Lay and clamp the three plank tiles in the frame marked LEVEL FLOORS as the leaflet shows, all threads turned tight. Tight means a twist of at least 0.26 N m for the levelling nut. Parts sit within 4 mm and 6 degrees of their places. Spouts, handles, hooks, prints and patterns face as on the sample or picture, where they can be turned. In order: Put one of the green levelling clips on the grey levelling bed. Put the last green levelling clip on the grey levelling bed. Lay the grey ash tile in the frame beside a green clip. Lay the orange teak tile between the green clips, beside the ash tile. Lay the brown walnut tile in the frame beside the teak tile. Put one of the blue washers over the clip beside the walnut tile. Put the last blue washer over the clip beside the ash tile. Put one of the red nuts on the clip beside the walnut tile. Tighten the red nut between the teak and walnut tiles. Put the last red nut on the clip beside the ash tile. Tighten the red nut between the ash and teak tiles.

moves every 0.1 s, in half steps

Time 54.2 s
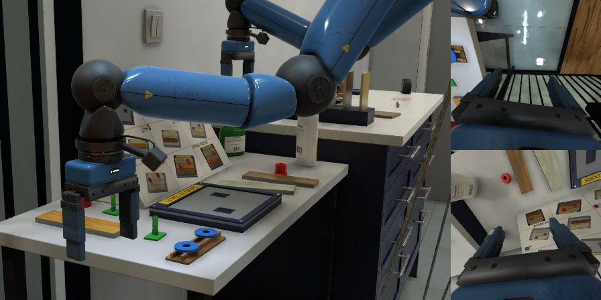C512 R511548645500600500443500418094e580513612 L458584449500600500443500418094e533527477

hold
B503499495
B509498483
B516496469
B520495461
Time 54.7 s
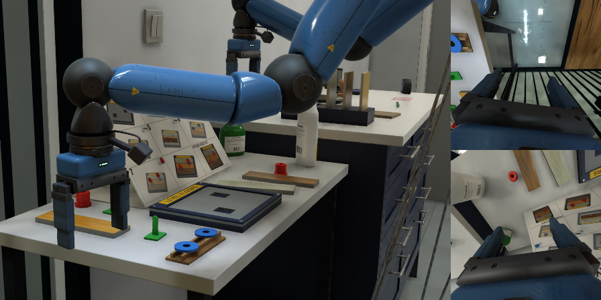C512 R517547655500600500438500422094e582513617 L450584463500600501438500421094e528527485

B521495462
B516496471
R501498499 B507498486
hold
hold
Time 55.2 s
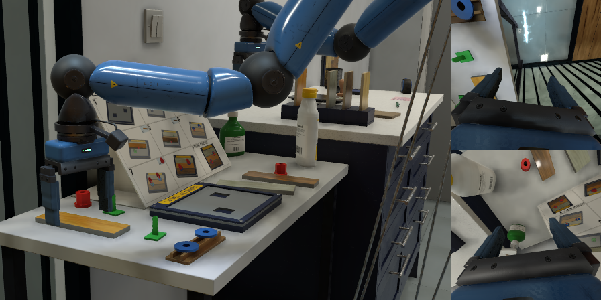C512 R522548669500600499432500426094e585513626 L442585482500600499433500426094e520527499

hold
hold
L497500508
hold
hold
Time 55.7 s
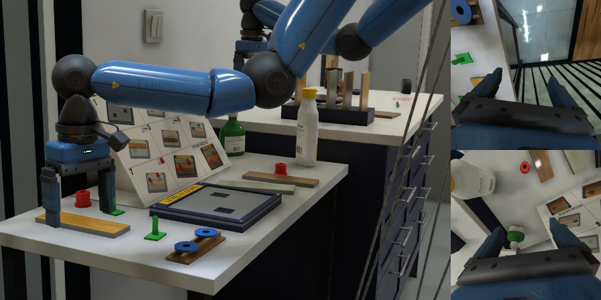C512 R522548668500600500433500426094e586513625 L442585481500600500433500426094e520527498

hold
hold
R511516483
R520540472
R532554455
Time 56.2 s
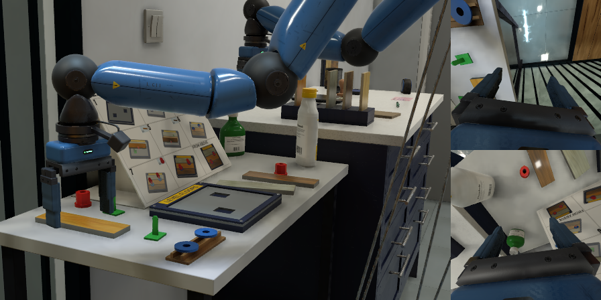C512 R525553663500600500433500426094e588516623 L442585480500600500433500426094e520527498

R543558438
R553556428
R557548424
R564544426
R573540431 L504500501500500500460
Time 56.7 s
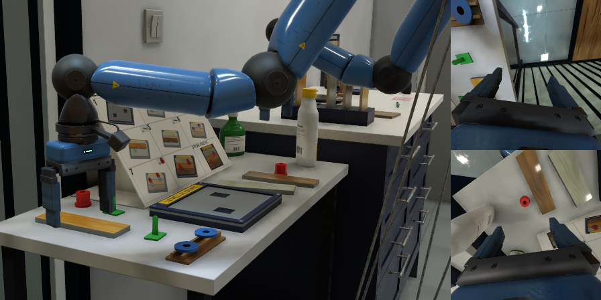C512 R541568643500600500433500426094e606532608 L442584481500600500433500426094e520527498

R583536441 L515502519500494500460
R588532453 L529506538500488500460
R597524464 L546510558500482500500
R602518473 L557512570500478500460
R605514478 L563514576500476500460
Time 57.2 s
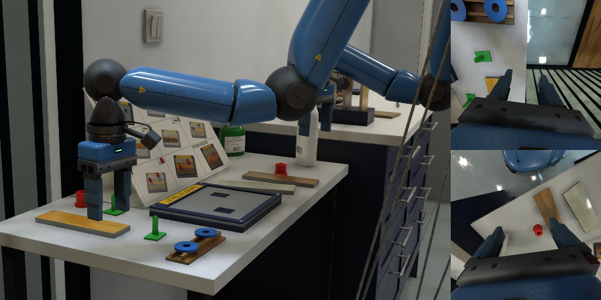C512 R564574633500600500433500426094e630540594 L452587493500600500443500418056e531533504

R605508484 L564514577500474500468
R606504485 L562514574501476499500
R606502485 L556514568501478499500
R603498483 L543510553500482500500
R596494481 L528506534500488500500
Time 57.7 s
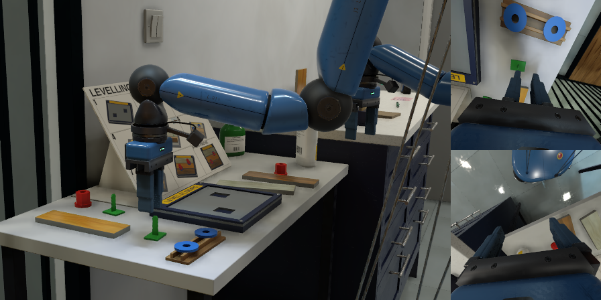C512 R597575628499600500433499426094e652539578 L468590513500600499463499407024e547538510

R575492482 L514504517
R552492485 L507502507501498499500
R526494492
hold
R500500503
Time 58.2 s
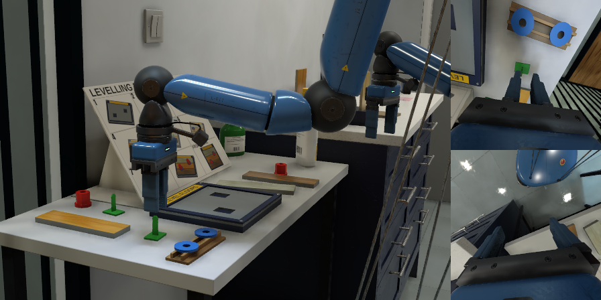C512 R606574625500600500433500426094e659537569 L470591514500600500465500406024e549539510

L499500501
L499502501
L501518507
L503536511501502501500
L501542510
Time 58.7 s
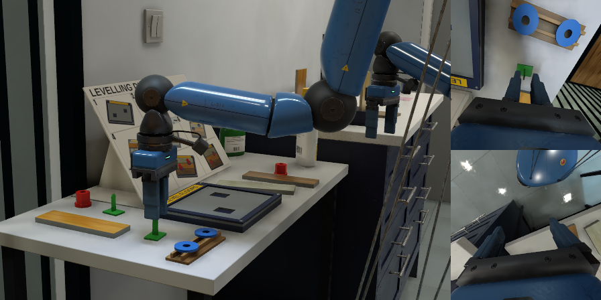C512 R606574625500600500433500426094e658537569 L470596516500600500464500407024e549539510

L501536504500500500496
L500522500500500500500
L500508500
L500502500
L500500500500500500496
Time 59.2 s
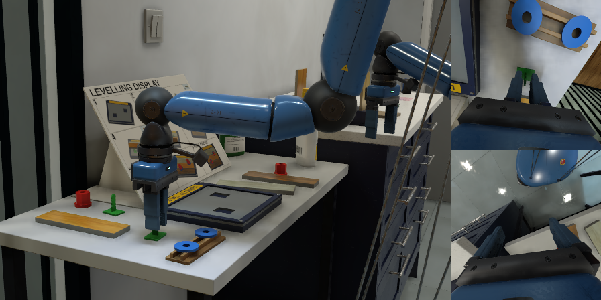C512 R606574625500600500433500426094e658537569 L470601516500600500464500407016e549539510

hold
L500500500500500500496
hold
L500500500500500500497
hold
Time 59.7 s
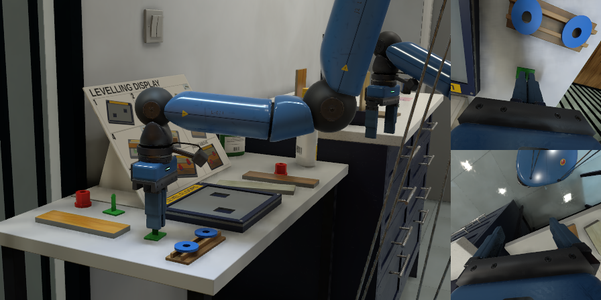C512 R606574625500600500433500426094e658537569 L469601516500600500464500407007e549539510

L500498500500500500497
hold
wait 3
L501500501
hold
hold
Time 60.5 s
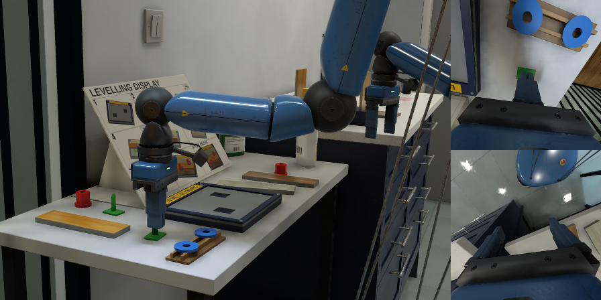C512 R606574625500600500433500426094e658537569 L470600516500600500464500407002e549539510

L500498500
hold
L501488501500498500500
L506470506500494500500
L513462510500484500500
L521468516500472500500
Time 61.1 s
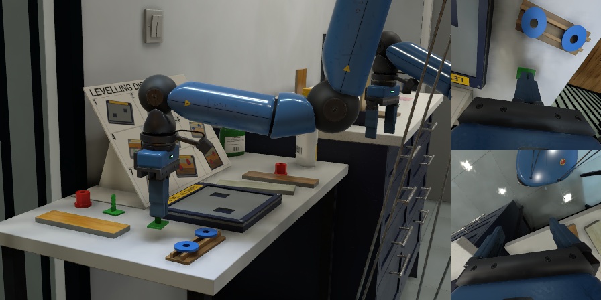C512 R606574625500600500433500426094e658537569 L472594518500600500473500404002e551539511

L527476521500466500500
L527484524500466500500
L525490523500464500500
L527494521500464500500
L527494521501464499500
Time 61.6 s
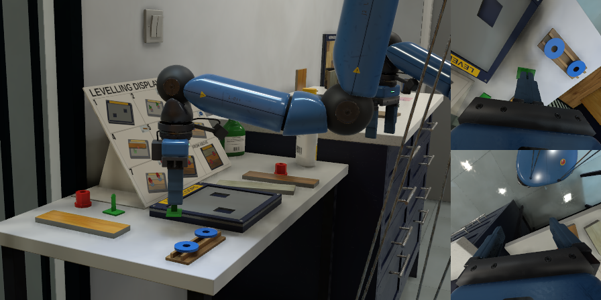C512 R606574625500600500433500426094e658537569 L479591525499600500507500400002e557540511

L525492523501464499500
L528494523500466500500
L528494523500466500500
L527496521500464500500
L528498523500464500500
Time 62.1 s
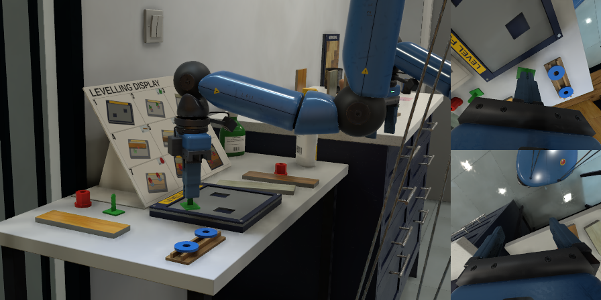C512 R606574625500600500433500426094e658537569 L487589531499600500541500409002e563541510

L525500523500464500500
L527502521501464499500
L528504523501464499500
L527506524500464500500
L525508523500466500500
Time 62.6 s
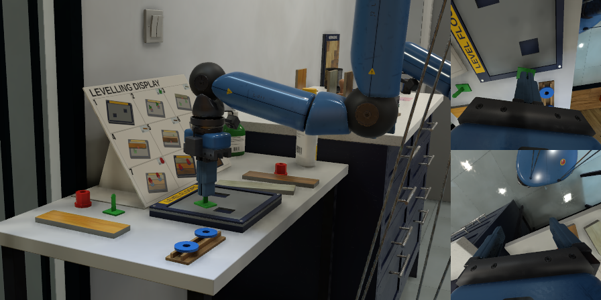C512 R606574625500600500433500426094e658537569 L494590538500600500570500428002e568541509

L527508521500466500500
L527508521500464500500
L527510521500464500500
L521510519501472501500
L515506513501480501500
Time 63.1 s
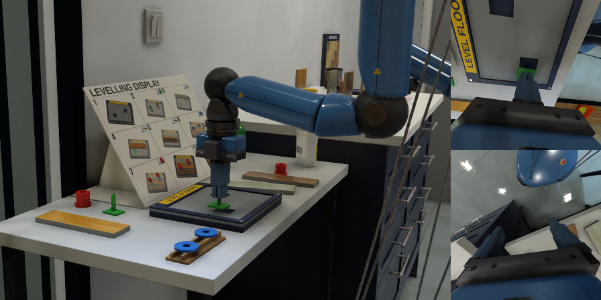C512 R606574625500600500433500426094e658537569 L501593543499600500588500452002e572541507

L510502507501488499500
L504502504501494499500
hold
hold
hold
L500506500502500490500
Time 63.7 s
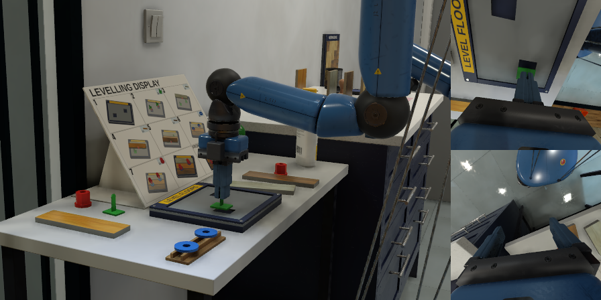C512 R606574625500600500433500426094e658537569 L502593544500600500590500456002e572541507

L501512499504500482500
L501512499504500484500
L499510499503500492500
L496506499
L496508499500500503500
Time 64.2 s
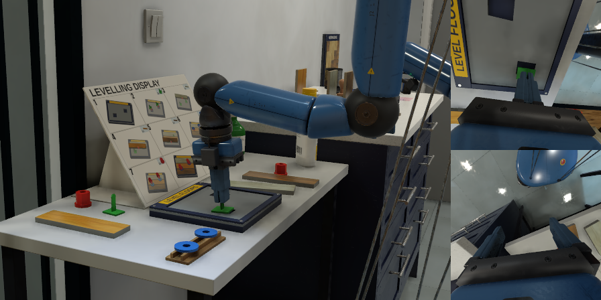C512 R607574626500600500433500426094e658537569 L502595544511599503590492456002e568541509

L496512499497500514500
L499514499494500520500
L500514500494500514500
hold
hold
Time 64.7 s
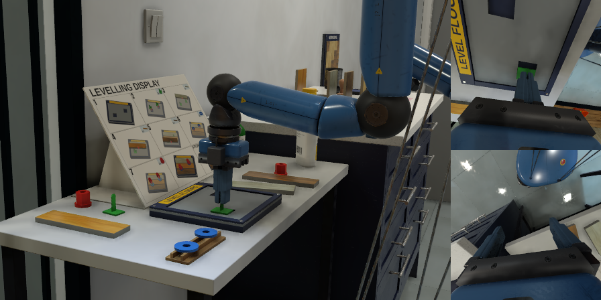C512 R607574625500600500433500426094e658537569 L502596544499600500590500456002e572541507

R497500500 L499498499
L499486499
L500482500
L501488501
hold
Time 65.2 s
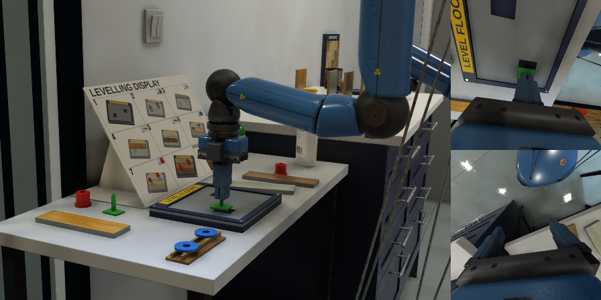C512 R606574625500600500433500426094e658537569 L502594544500600500590500456002e572541507

hold
hold
L499500499
L499500499501500499500
L500506500503500489500
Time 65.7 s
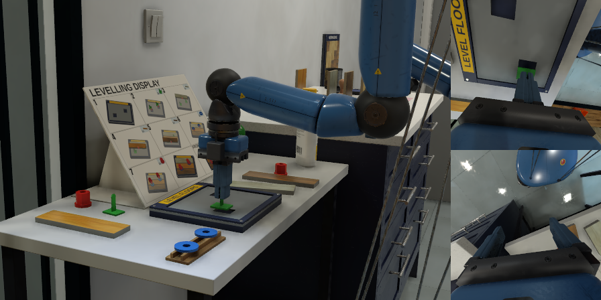C512 R606574625500600500433500426094e658537569 L502593544500600500590500456002e572541507

L501510501504500482500
L501512499504500484500
L500510500504500493500
L499506499
L496508499499500504500
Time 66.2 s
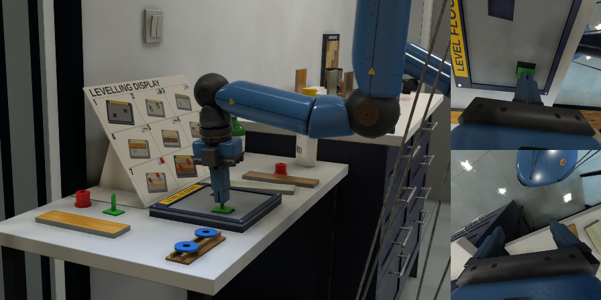C512 R607574625500600500433500426094e658537569 L502595544510599504590492456002e568541509

L497510500496500513500
L500514500493500518500
L500512500494500514500
hold
L499510499
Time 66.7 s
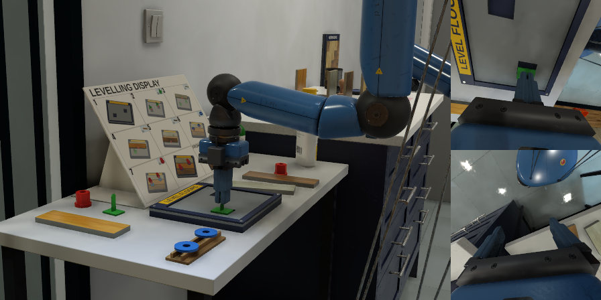C512 R607574625500600500433500426094e658537569 L502596544500600500590500456002e572541507

hold
L499508499
L500500500
L500492503500500497500
L504490513502500490500
L508494520506500483500
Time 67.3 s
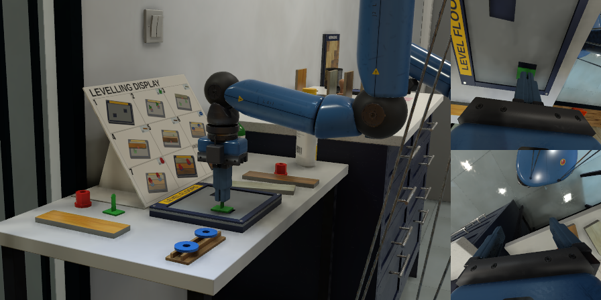C512 R606574625500600500433500426094e658537569 L502595545503600500590497457002e571541507

L507502513506500486500
L501508504504500493500
L497506500501500499500
L494504497499500504500
L499506499496500513500
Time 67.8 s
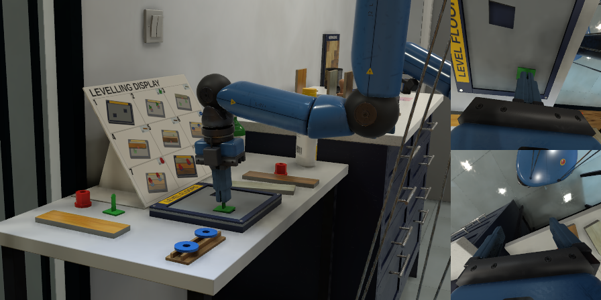C512 R606574625500600500433500426094e658537569 L503596547509600503590493456002e568541509

L503508503494500520500
hold
L501500501499500504500
L500500500
hold
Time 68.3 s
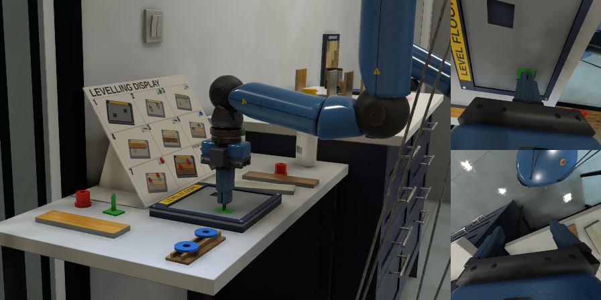C512 R606574625500600500433500426094e658537569 L503597547500600500590500456002e572541506

hold
hold
L500500500500500500515
hold
hold
hold
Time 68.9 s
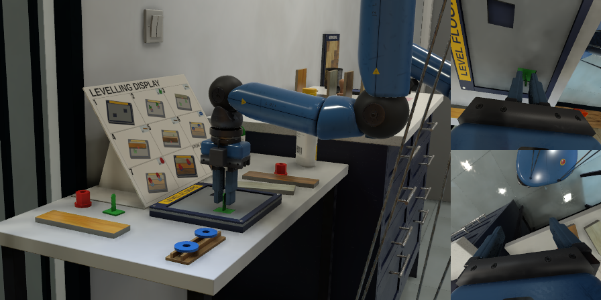C512 R606574625500600500433500426094e658537569 L503597547500600500590500457017e572541506

hold
hold
L500488500
L497466500
L473460501500502500500
L436468506500504500500
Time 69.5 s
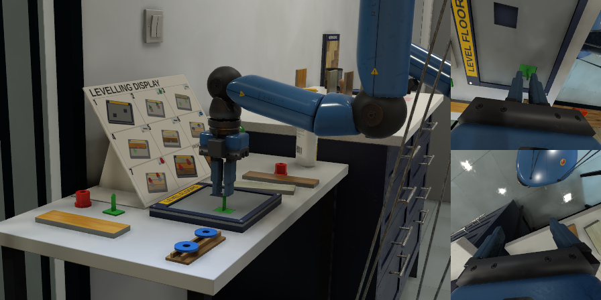C512 R607574625500600500433500426094e658537569 L501592547500600500590500456017e570541508

L409480510500504500500
L398492510500506500500
L397500509500506500506
L398504510500506500500
L399506509500506500500
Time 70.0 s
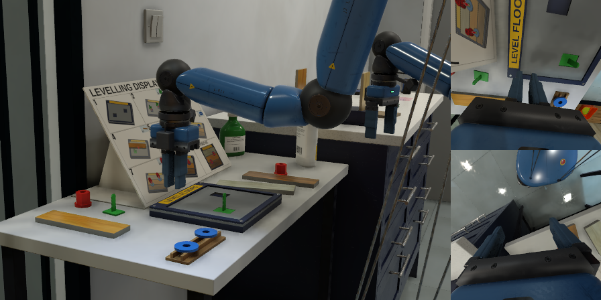C512 R606574626500600500433500426094e658537569 L473590550501600500587500451017e546538518

L401506508499506501500
L402508509500506503500
L404508510501506501500
L418506508
L443504505499504501500
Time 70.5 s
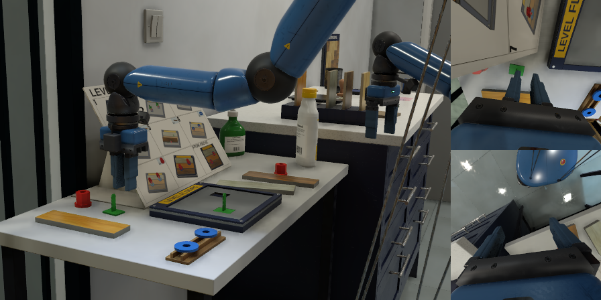C512 R606574625500600500433500426094e658537569 L447592552501600500585499447023e522527525

L467502504
L486500503
L497500500501500501500
hold
hold
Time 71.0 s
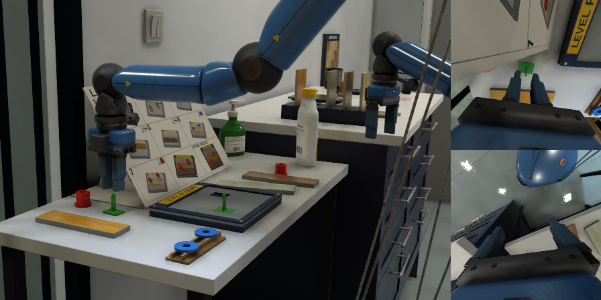C512 R607574625500600500433500426094e658537569 L442592552500600500584500446023e517524526

hold
L500518500
L500536500500498500500
L500540500
L500532500500500500496
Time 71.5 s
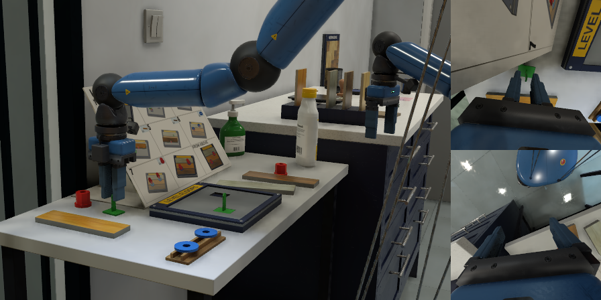C512 R606574625500600500433500426094e658537569 L442599552500600500584500446023e516523527

L500520500
L500508500
hold
L500500500500500500496
hold
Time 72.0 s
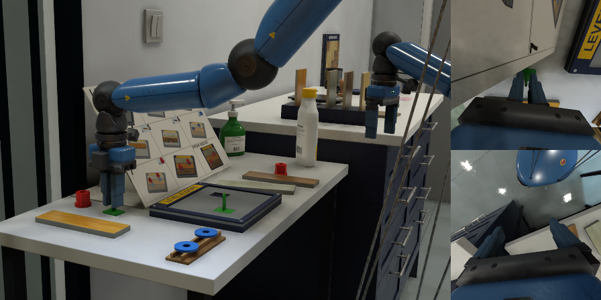C512 R606574625500600500433500426094e658537569 L442602552500600500584500446015e515522527

L500498500500500500496
hold
L500500500500500500497
hold
L500500500500500500497
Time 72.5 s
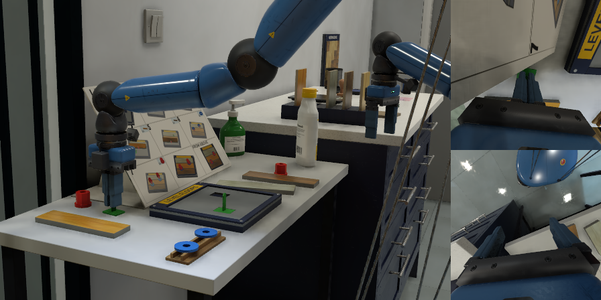C512 R606574625500600500433500426094e658537569 L442602552500600500584500446006e515522527

hold
L503494500
L507474499
L514452497
L542444495500500500506
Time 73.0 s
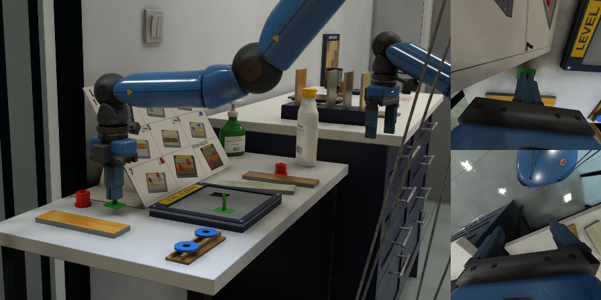C512 R606574625500600500433500426094e658537569 L444596552500600500584500446003e518524526

L574444492500502500500
L596460495500500500500
L605478507
L604496526499492499500
L599510543499486499500
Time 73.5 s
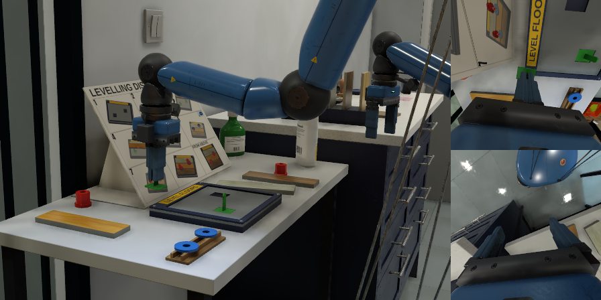C512 R607574625500600500433500426094e658537569 L468587554499600500586501448003e541536521

L593520555500486497500
L590524560501488499500
L588522562501492499500
L586520559501496499500
L569516547
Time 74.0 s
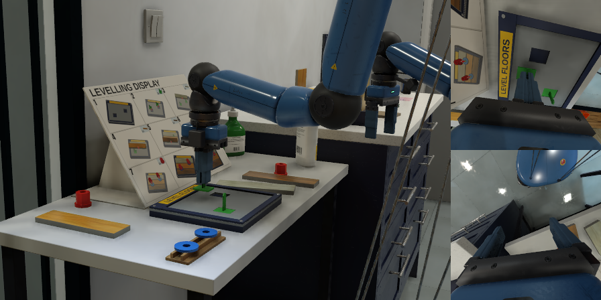C512 R606574625500600500433500426094e658537569 L493593570500600499590500457003e555539520

L546510533
L527506519
L510504507
hold
L500500500
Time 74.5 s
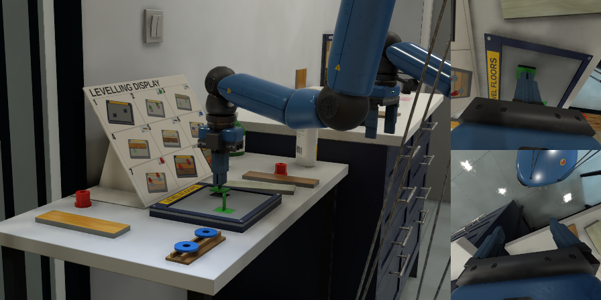C512 R606574625500600500433500426094e658537569 L500595575500600500590500457003e557540519

L500498500
hold
hold
L500506500503500492500
L500512500504500482500
L500512500504500484500
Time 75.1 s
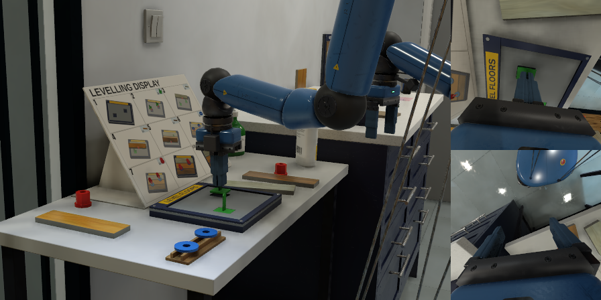C512 R607574625500600500433500426094e658537569 L501596575507600502590495457003e555539520

L499510499504500493500
L496506499
L496502499500500503500
L500504500496500513500
L501508501493500521500
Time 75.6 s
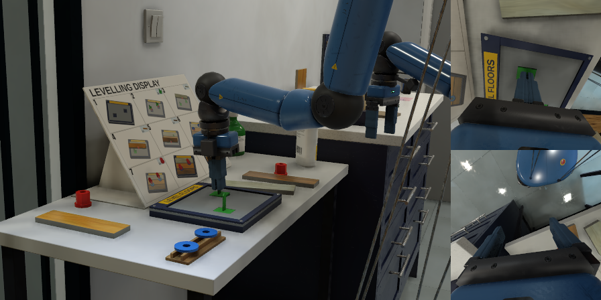C512 R607574625500600500433500426094e658537569 L500598575506600502590495457003e556539520

L501506501494500514500
L500502500499500504500
hold
hold
L500500500500500500515
hold
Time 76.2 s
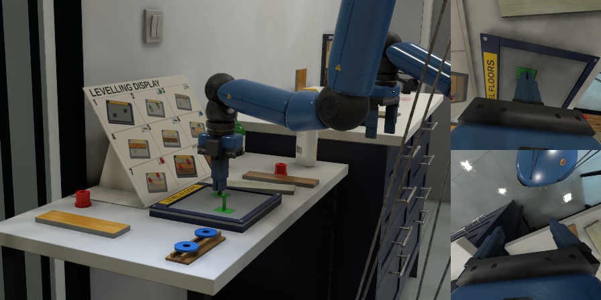C512 R606574625500600500433500426094e658537569 L500598575500600500590500457003e557540519

hold
hold
hold
L500500500
L500498500
L501478501500502500500
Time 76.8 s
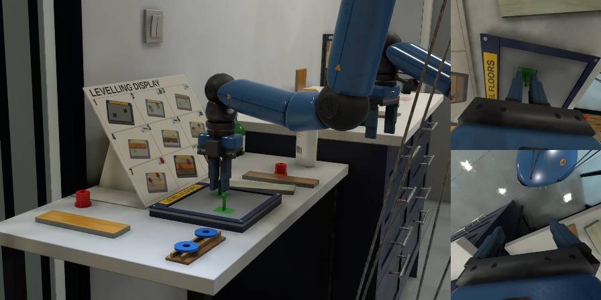C512 R606574625500600500433500426094e658537569 L500598575500600500590500456018e557540519

L503458503500504500500
L511456511500516500500
L518466521500528500500
L521480527500534500500
L522490529500536500500
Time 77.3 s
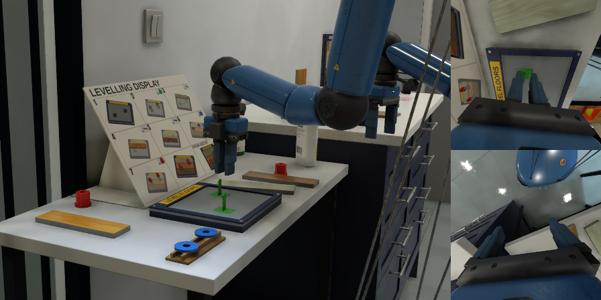C512 R606574625500600500433500426094e658537569 L504589579500600500580500440018e557539520

L524496527500536500500
L524500527500536500540
L522502526500536500540
L522504526500536500540
L522508529500536500540
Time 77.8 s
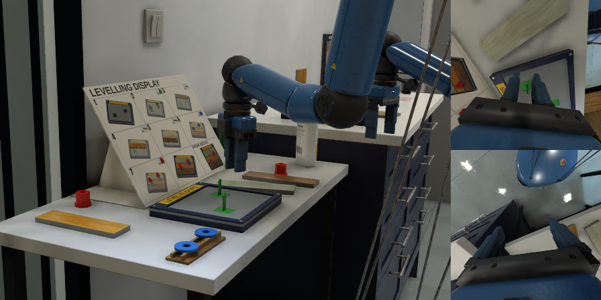C512 R606574625500600500433500426094e658537569 L510589587499600500554500416035e558539523

L522510529500536500536
L522512526501536499500
L522514526500536497500
L524512527500536500500
L524512527500536500500
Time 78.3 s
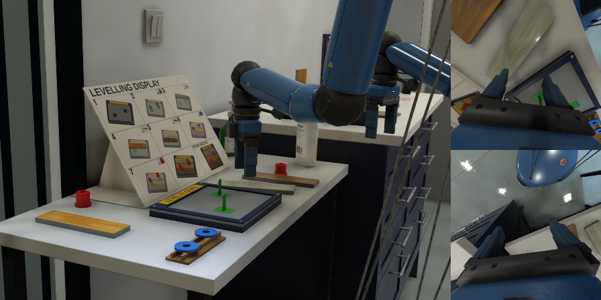C512 R606574625500600500433500426094e658537569 L517593595500600500522500402071e557539526

L522512526500534500500
L521512527500534500500
L521512527500536500500
L522510526501534499500
L517508520501526499500
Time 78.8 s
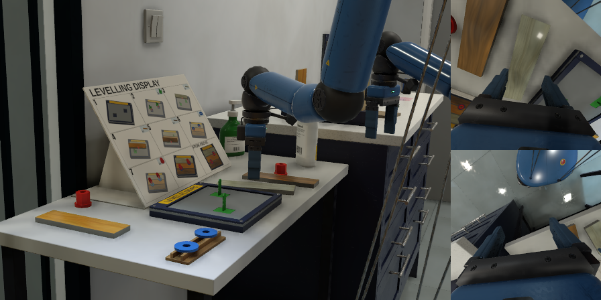C512 R606574625500600500433500426094e658537569 L523596602500600500488500401071e557538530

L510506513500518500500
L506502506
L503500503500504500500
hold
hold
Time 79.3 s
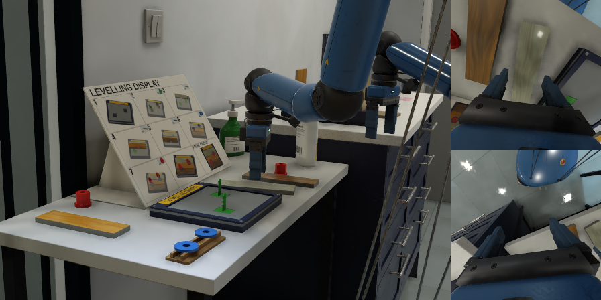C512 R606574625500600500433500426094e658537569 L524597604500600500479500402071e557537531

L500512500
L500524500
L500526500
L500522500
L500514500
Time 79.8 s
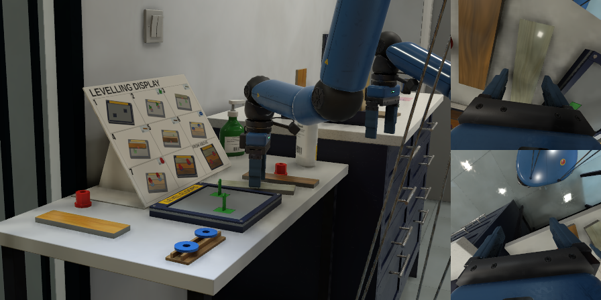C512 R606574625500600500433500426094e658537569 L524602604500600500479500402071e557537532

L500510500500500500494
L500506500
hold
hold
L501500499500500500494
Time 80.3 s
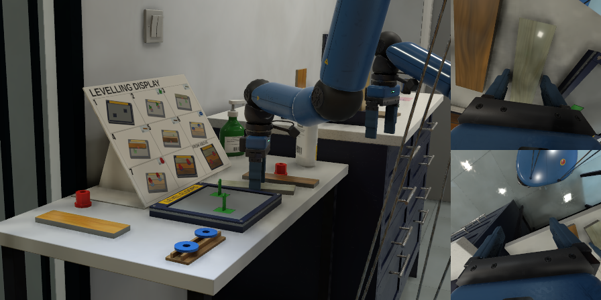C512 R606574625500600500433500426094e658537569 L524604604500600500479500402065e557537532

hold
L500500500500500500494
hold
L500500500500500500494
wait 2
L497476497500504500500
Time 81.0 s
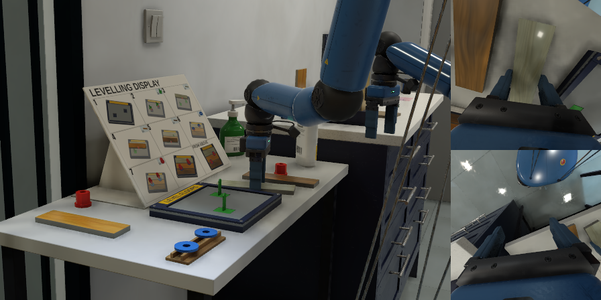C512 R606574625500600500433500426094e658537569 L524604604500600500479500402055e557537532

L493452493500510500500
L485446487501520501500
L479452476500530500500
L475464471500536500500
L475476474500536500500
